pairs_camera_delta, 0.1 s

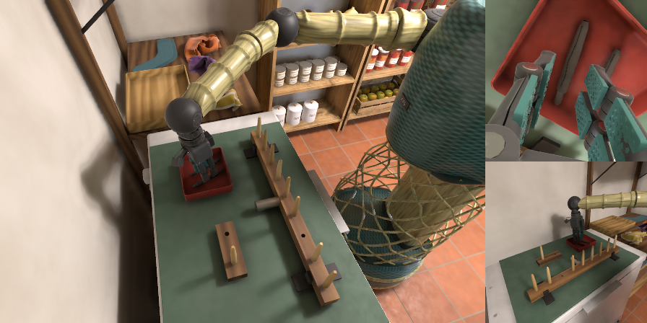R -114 24 840, 11 58 81, -60 -61 52, 33. Camera 731, -1 -65 -76

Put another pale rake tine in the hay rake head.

position x=+4 y=-20 z=-40 rotation rx=-4.5 ry=-4.1 rz=+4.1 grip=+4
